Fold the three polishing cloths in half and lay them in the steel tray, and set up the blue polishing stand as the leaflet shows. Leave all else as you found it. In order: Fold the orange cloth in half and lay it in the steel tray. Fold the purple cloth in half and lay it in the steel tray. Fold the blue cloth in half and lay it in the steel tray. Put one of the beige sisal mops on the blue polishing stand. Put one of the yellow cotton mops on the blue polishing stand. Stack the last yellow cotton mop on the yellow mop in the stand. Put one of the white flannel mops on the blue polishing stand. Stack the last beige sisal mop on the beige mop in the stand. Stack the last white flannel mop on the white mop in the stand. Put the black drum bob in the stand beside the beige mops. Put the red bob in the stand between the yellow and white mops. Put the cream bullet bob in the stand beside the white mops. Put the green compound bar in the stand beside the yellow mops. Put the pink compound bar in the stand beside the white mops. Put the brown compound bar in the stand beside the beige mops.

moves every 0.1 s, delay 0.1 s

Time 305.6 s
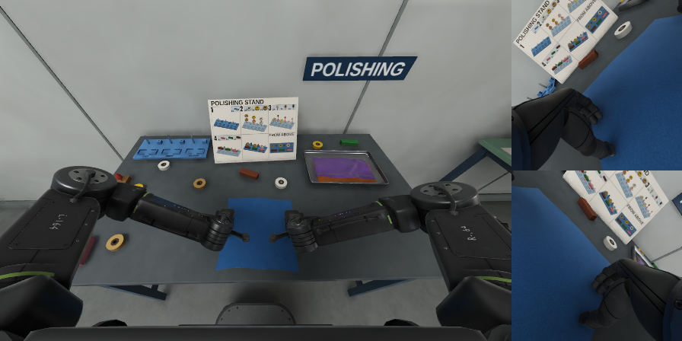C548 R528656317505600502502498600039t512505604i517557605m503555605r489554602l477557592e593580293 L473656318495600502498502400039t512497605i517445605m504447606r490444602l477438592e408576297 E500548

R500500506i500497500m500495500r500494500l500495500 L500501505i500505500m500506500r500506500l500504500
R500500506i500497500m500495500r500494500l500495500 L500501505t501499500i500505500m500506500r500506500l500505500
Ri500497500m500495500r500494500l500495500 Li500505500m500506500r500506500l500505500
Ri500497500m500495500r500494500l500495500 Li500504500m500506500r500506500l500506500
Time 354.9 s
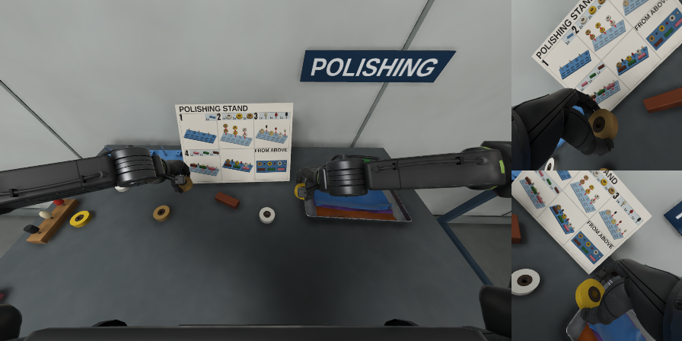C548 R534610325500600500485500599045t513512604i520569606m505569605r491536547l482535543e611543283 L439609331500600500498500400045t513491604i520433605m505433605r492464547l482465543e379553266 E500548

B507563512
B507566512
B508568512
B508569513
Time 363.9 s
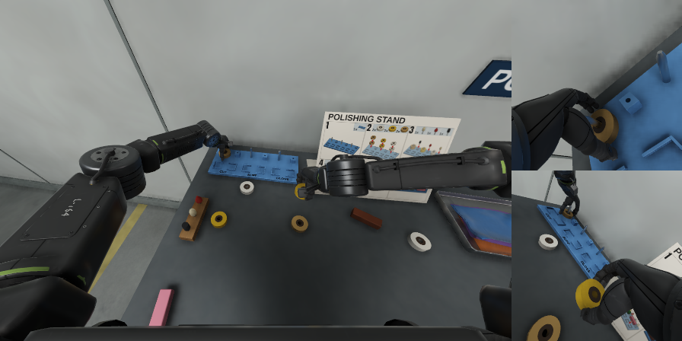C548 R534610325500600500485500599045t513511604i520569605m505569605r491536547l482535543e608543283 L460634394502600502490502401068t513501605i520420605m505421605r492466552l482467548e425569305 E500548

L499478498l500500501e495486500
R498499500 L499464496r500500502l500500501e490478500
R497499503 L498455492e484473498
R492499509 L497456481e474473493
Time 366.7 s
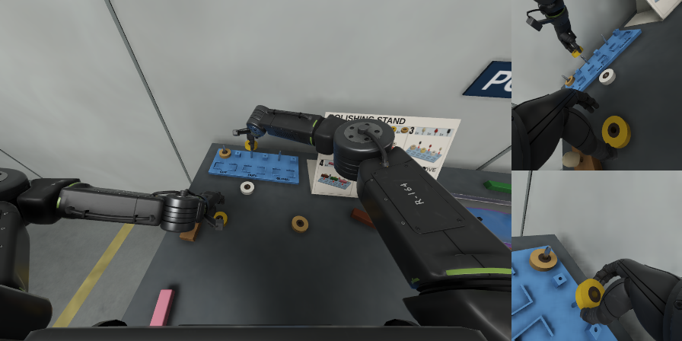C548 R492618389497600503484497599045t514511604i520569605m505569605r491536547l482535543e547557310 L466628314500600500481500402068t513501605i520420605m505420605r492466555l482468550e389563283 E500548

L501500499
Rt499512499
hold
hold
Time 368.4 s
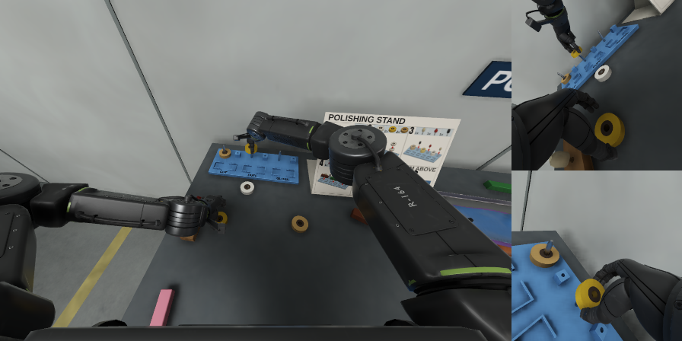C548 R492623389497600503484496599045t513511605i520569605m505569605r491536547l482535543e546560310 L466633314500600500481500402068t513501605i520420605m505420605r492466555l482468550e389566283 E500548

R501515498 L501507499
R501515499 L501507499
R501515499 L501506499
R501514498 L501506499
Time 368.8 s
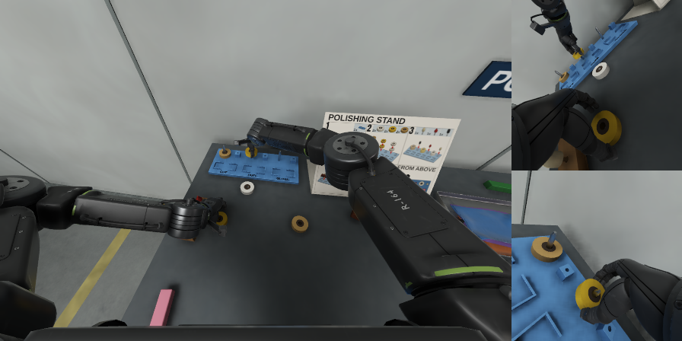C548 R492628389497600503484496599045t513511605i520569605m505569605r491536547l482535543e545564309 L466636315500600500481500402068t513501605i520420605m505420605r492466555l482468550e390567283 E500548

R501512498 L501505499
R501509498 L501504499
R501507498 L501503499
R501504499 Le503498503
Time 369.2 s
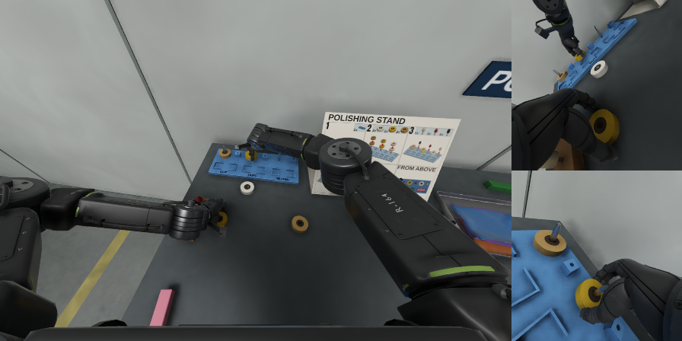C548 R492633389497600503484496599045t513511605i520569605m505569605r491536547l482535543e543567309 L466638315500600500481500402068t513501605i520420605m505420605r492466555l482468550e390569283 E500548

hold
hold
R501499498 L501499499
hold
Rt500509499i500496500m500495500 Lt500498500i500504500m500503500
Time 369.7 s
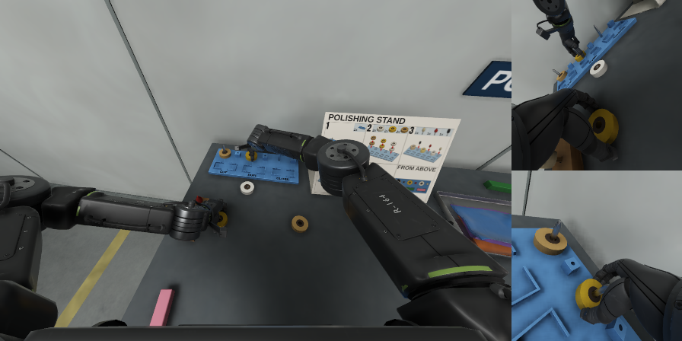C548 R492634390497600504484496599045t513511605i520569605m505569605r491536547l482535543e543568309 L466638315500600500481500402068t513501605i520420605m505420605r492466555l482468550e391568284 E500548

Rt500503500i500499500m500498500 Lt500492500i500509500m500508500
Rt500499500i500501500m500501500 Lt500489500i500512500m500512500
Rt500499500i500501500 Lt500489500i500506500m500507500
Rt500498500i500502500m500502500 Lt500496500i500505500m500505500
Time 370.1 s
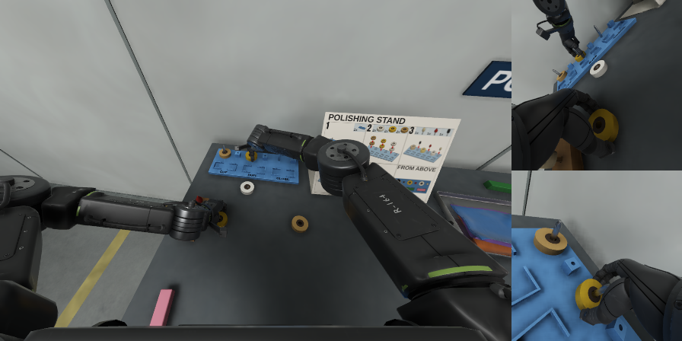C548 R492634389497600504484496599048t513510605i521570605m505570605r491536547l482535543e543568309 L466638315500600500481500402051t513493605i520430605m505430605r492466555l482468550e391568284 E500548

Rt500498500i500502500m500502500 Li500502500m500501500
Rt500494500i500505500m500506500r500499501l500500501 Lt500492500i500506500m500505499r500500499l500499499
Rt500490500i500509500m500509500r500500503 Lt501484498i499508499m500507498r500500497l500500498
Rt500492500i499507500m500507500r500499504l500499503 Lt501482498i499509499m500508498l501500498
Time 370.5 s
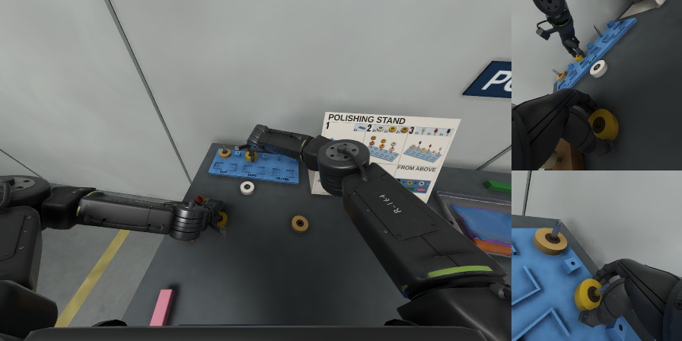C548 R492634389497600504484496599056t513505605i521574606m505575605r491536548l482535543e543568309 L466638315500600500481500402048t512492605i520432605m505432605r492466554l482467549e391568284 E500548

Rl501498505 Lt501481497i499510499m500509498l501500498
Rr501498504 Lt501481497i499511499m500510498r500500498l501500498
Rl500500503 Lt501483498r500500498l500500498
Rr500499503l500500501 Lt501485498i500510499m500508499r500500498l500500498
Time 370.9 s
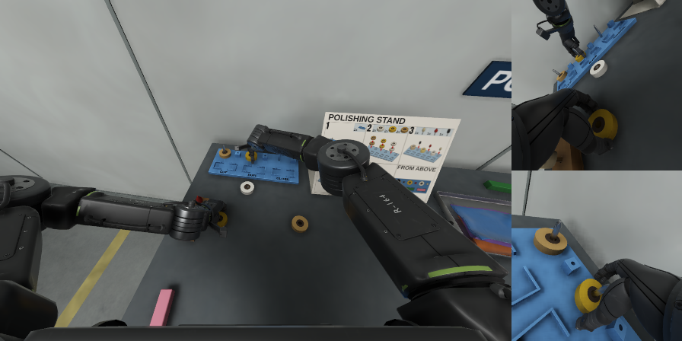C548 R492634389497600504484496599068t513499605i520580606m505580605r492534553l482533548e543568309 L466638315500600500481500402044t513490605i520433605m505433605r492466551l483467547e391568284 E500548

Rl500500501 Lt501487498i500508499m500506499r500500498l500500498
Rl500500501 Lt501489499i500506500m500505500r500500498
Rr500500501 Lt500492499i499505499m500504499l500499499
Lt500493500i499504500m500503500r499499499
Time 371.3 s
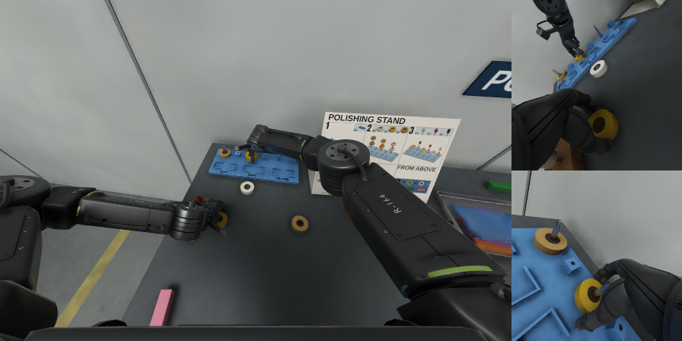C548 R492634389497600504484496599068t513499605i520580606m505580605r491534555l482533549e543568309 L466638315500600500481500402044t513490604i520434605m505433605r492466549l482467544e391568284 E500548

Lt500494500
R501497498 L501498499i500503500m500502500r500498500l500499500
R501487498 L501488499t501490499i500505499m500504499r500499500
R502474497e507482504 L501477499t501488499i500506499m500505499r500499499l500499499
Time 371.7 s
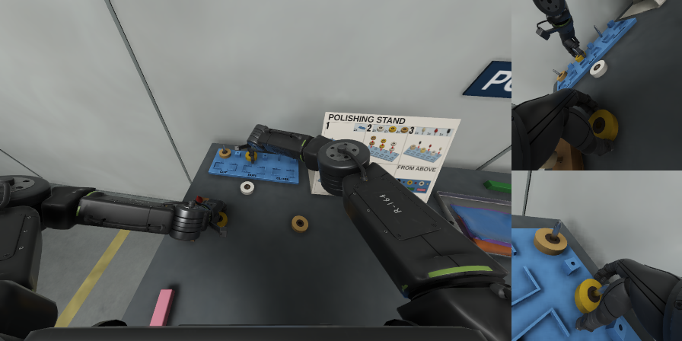C548 R492633389497600504484496599068t513499605i520580606m505580605r492533555l482533549e543568309 L466638314500600500481500402046t512492605i520433606m505433606r492465548l482466544e391568284 E500548

R504459494e515470505 L501465500t501487499
R507451489 L501459501
R515455475499502500500 L501460505
R523467461499503499500 L501466508
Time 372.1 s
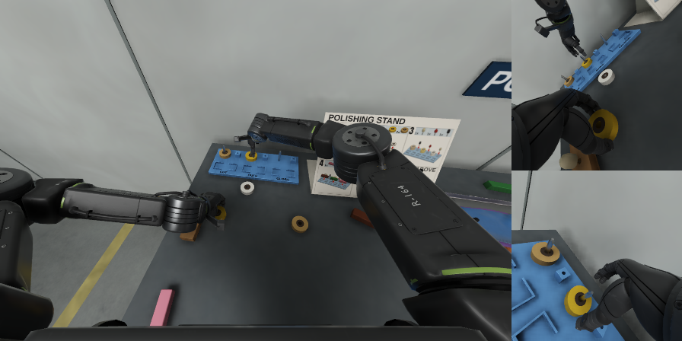C548 R493620387497600504484495599068t513499605i520580606m505580605r492533555l482533549e548559310 L466626315500600500481500402045t513491605i520434605m505433605r492464548l482465543e389563284 E500548

R530480451498504499500 L502475509t501489499r500499499
R533488446498504499500e551477490 L502482509
R534493445498504499500e548481487 L501487510
R534495444498504499500e544483485 L501490511t501490499
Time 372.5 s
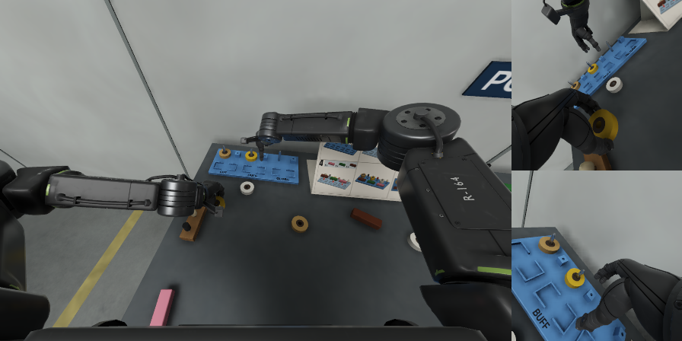C548 R502613372498600504489496599068t513499605i520580606m505580605r492533555l482533549e566548309 L466618319500600500481500402045t513491605i520434605m505433605r492464547l482465543e388558283 E500548

R533495444497504499500 L501491513e502490504
R533495444497505499500 L501491513m500504499e503492504
R534495445497504499500 L502491515e505492504
R535495446498504499500 L503492515
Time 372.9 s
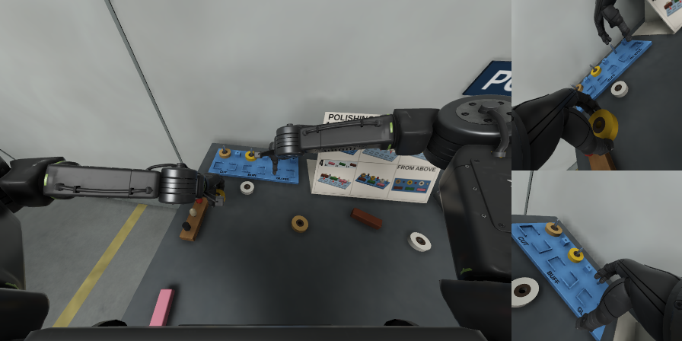C548 R514611353499600502494498600068t513499605i520580606m505580605r492533555l482533549e581542303 L466615323500600500481500402045t513491605i520434605m505433605r492464547l482465543e389555284 E500548

R540496450498505499500 L503493517
R544497454498506499500 L504494517
R550499461498507499500 L504495518
R554501466499508499500e543503461 L505496518
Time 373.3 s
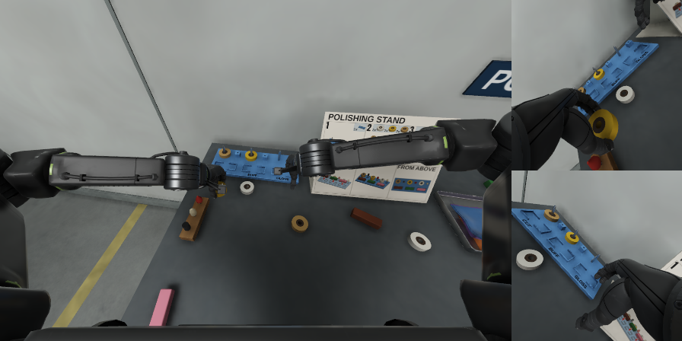C548 R528609337499600501500499600068t513499605i520580606m505580605r492533555l482533549e596541294 L467612329500600500481500402045t513491605i520434605m505433605r492464547l482465543e390553286 E500548

R557502469499508499500 L505496518
R557501470499508499500 L506496519
R557501470499508500500 L506497520501500500500
R557501470499508500500 L507497522
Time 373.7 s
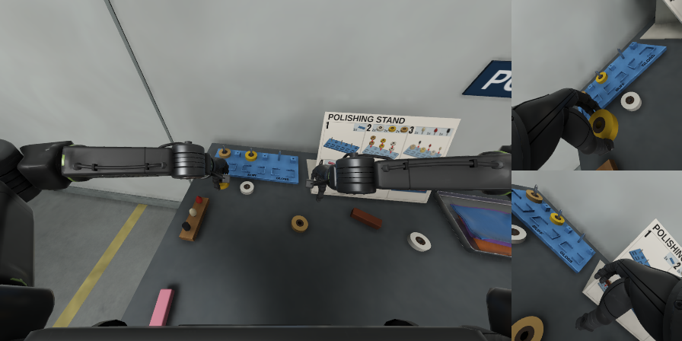C548 R547610326500600501509499600068t513499605i520580606m505580605r492533555l482533549e611543279 L469611336500600500481500402045t513491605i520434605m505433605r492464547l482465543e393552289 E500548

R557502471499508500500 L507497523
R557502471499508499500 L508497524
R557502471499508499500 L508497525e515496511
R557501471500508499500e512529421 L509497526
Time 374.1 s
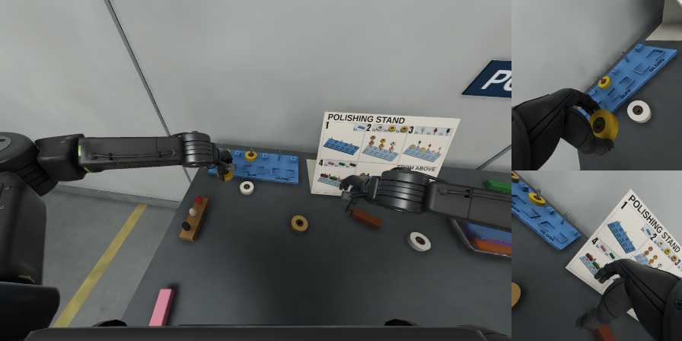C548 R567610317499600500519500598068t513499605i520580606m505580605r492533555l482533549e624551255 L471611345500600500481500402045t513491605i520434605m505433605r492464547l482465543e397552292 E500548

R557502472500508500500e503526423 L510497529
R558503474500509499500e498518427 L513497532
R559506476499508499500 L515500535501500499500
R560507479499508499500 L518500538502500498500
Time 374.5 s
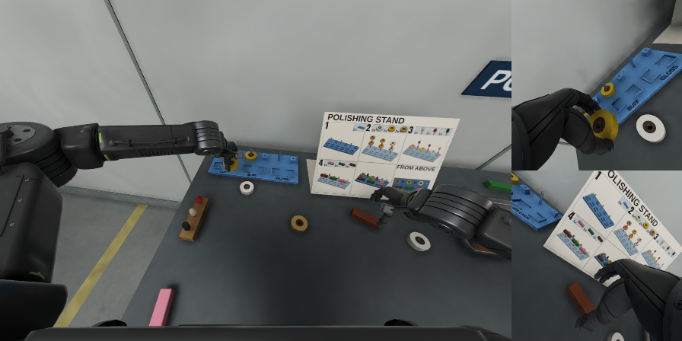C548 R587611309499600501528500596068t513499605i520580606m505580605r492533555l482533549e627560228 L475610356500600500481500402045t513491605i520434605m505433605r492464547l482465543e403551297 E500548

R560509482500508499500 L520501542
R560509483500508499500e488506461 L523501546502500498500
R559511483500509499500e489505468 L524502548502500498500
R557513483500509500500e490504475 L524504548503500498500
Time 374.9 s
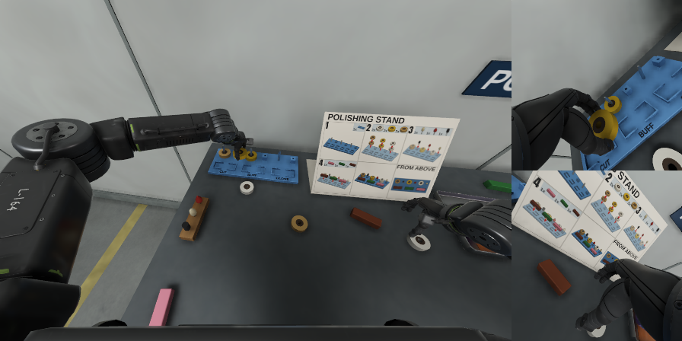C548 R608615303500600500537500593068t513499605i520580606m505580605r492533555l482533549e623563210 L483610371502600500481501402045t513491605i520434605m505433605r492464547l482465543e414553303 E500548

R547520486500507499500e493504484 L522509544
R535527489 L518514538
R521529493 L512518528
R511526495 L508517519
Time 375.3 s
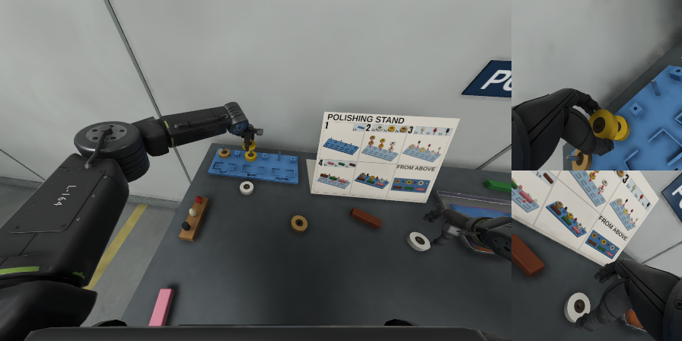C548 R623623298500600500544500590068t513499605i520580606m505580605r492533555l482533549e620565203 L490614386503600502481502402045t513491605i520434605m505433605r492464547l482465543e430557308 E500548

R504516497 L503511510t502490499i499505499
hold
hold
hold
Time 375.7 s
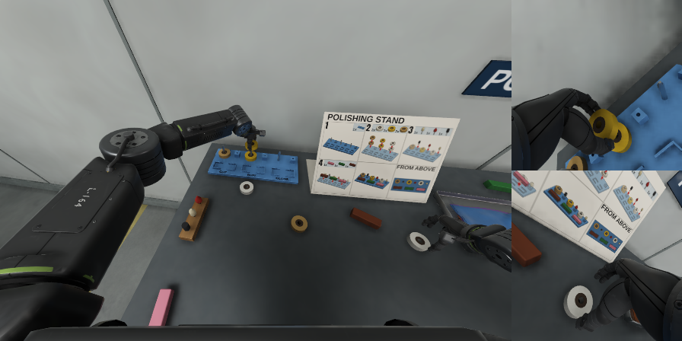C548 R626628298500600500544500590068t513499605i520580606m505580605r492533555l482533549e620565203 L491618390503600503481503402045t514491604i520433605m505433605r492464547l482465543e437561309 E500548

Lt500489499i499506500m500505499
hold
hold
R498499499
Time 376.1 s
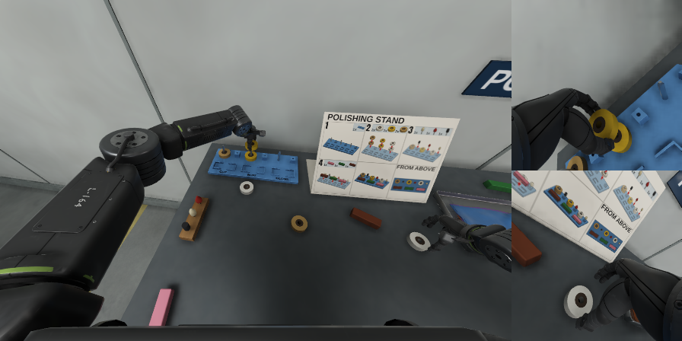C548 R626628298500600500544500590068t513499605i520580606m505580605r492533555l482533549e620565203 L491618390503600503481503402045t514491604i520433605m505433605r492464547l482465543e437561309 E500548

R497499500 L497499499m500504499
Lt500490499
hold
hold
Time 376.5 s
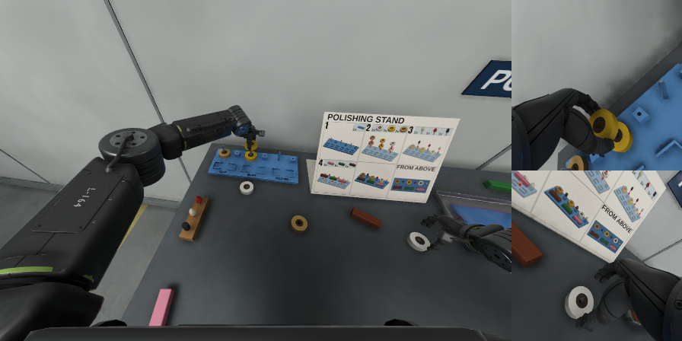C548 R625628298500600500544500590068t513499605i520580606m505580605r492533555l482533549e620565204 L491618390503600503481503402045t514491604i520433605m505433605r492464547l482465543e437561309 E500548

hold
R499501499 L499502498t499490499
R499504499 L499505498
R499507499 L499509498
R499509499 L499511499
R498510499 L499513499
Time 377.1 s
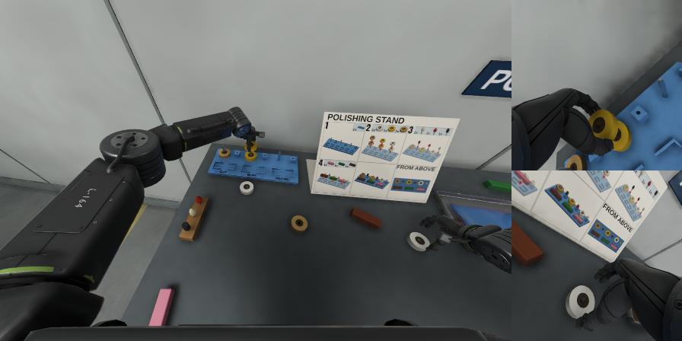C548 R625630298500600500544500590068t513499605i520580606m505580605r492533555l482533549e620565204 L491620390503600503481503402045t513491604i520433605m505433605r492464547l482465543e437562309 E500548

R498511499 L499513499
R498511499e501504503 L499513499
R499511499e501504503 L499513499
R499510499e501504504 L499513498
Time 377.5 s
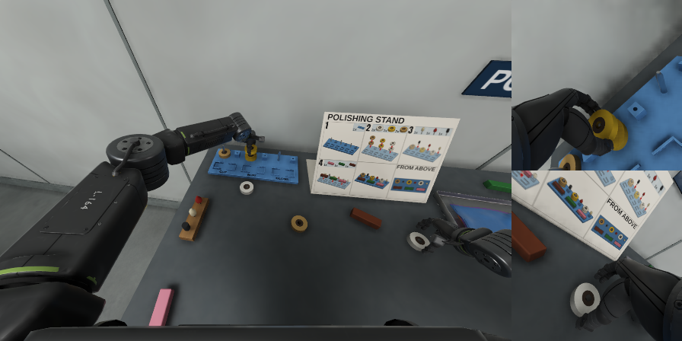C548 R625634298500600500544500590068t513499605i520580606m505580605r492533555l482533549e621566205 L491624390503600503481503402045t512491604i520434605m505433605r492464547l482465543e438565308 E500548

R499508499e501503504 L499511498t501491499i500505499
R499507499 L499508499
R499505499 L499506499
hold
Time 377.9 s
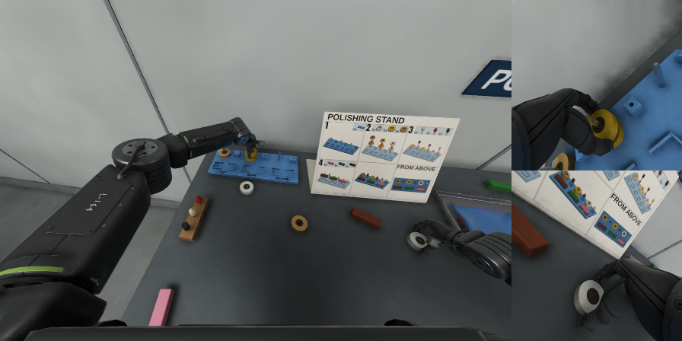C548 R625637298500600500544500590068t513499605i520580606m505580605r492533555l482533549e621567206 L491628390503600503481503402045t513491604i520434605m505433605r492464547l482465543e439567308 E500548

Lt501489500
hold
hold
Rt500504500i500495500m500494500l501499501 Lt501495500i500503500m500502500
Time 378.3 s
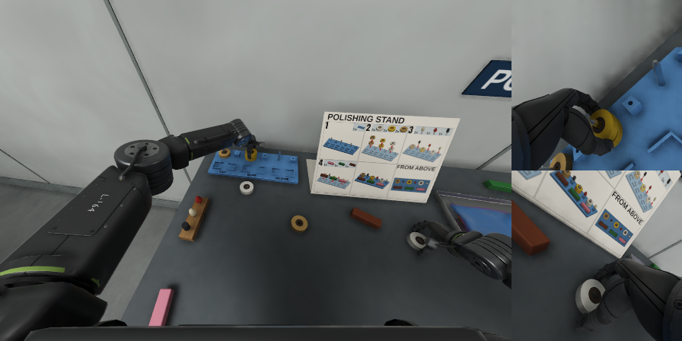C548 R625638298500600500544500590068t513499605i520580606m505580605r492533555l482533549e621567206 L491629390503600503481503402045t513491605i520434605m505433605r492464547l482465543e440567308 E500548

Rt500510500i500490500m500489500 Lt500500499i500501500m500501500
Rt499511500i500489500m500488500 Lt500501499i500499500m500499500
Rt499509500i500496500m500495500 Lt500502500i500498500m500498500
Rt500498500i500496500 Lt500502500i500498500m500498500
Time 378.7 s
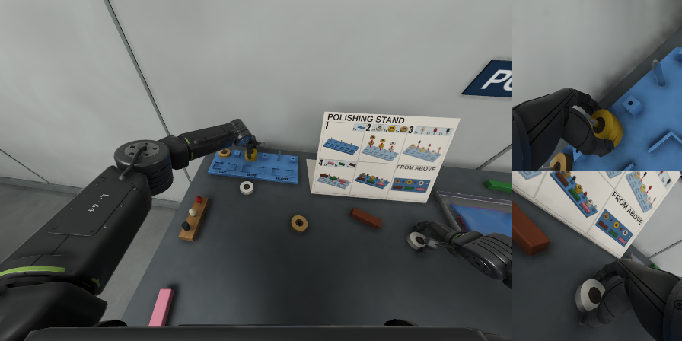C548 R625638298500600500544500590051t513507605i520571606m505570605r492533555l482532550e621567206 L491629390503600503481503402048t513493604i520433605m505432605r492464547l482465543e440567308 E500548

Rt500504500i500498500m500497500l500500499 Lt500502500i500497500m500497500
Rt501511499i500494499m500493498r500500498l500500498 Lt500507500i500491500m500491500r500501503l500500501
Rt501519498i499493499m500491498 Lt500507500i500490500m500490500l500502504
Rr500500497l501500498 Lr500502506l500501503
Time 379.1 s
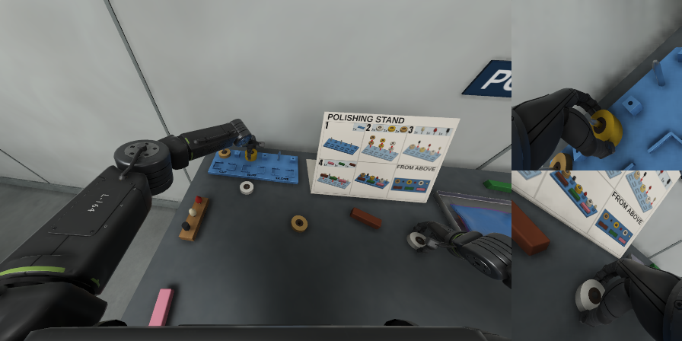C548 R625638298500600500544500590048t513508605i520568605m505569605r492533555l482533549e621567206 L491629390503600503481503402055t513496604i520428605m506428605r492464547l482465543e439567308 E500548

Rt501519497i499491499m500490498l501500498 Lr500500503
Ri500490499m500489498r500500498 Lr500499503l501501503
Rr500500498l500500498 Lr500500502
Rt501515498r500500498l500500498 Ll501501503
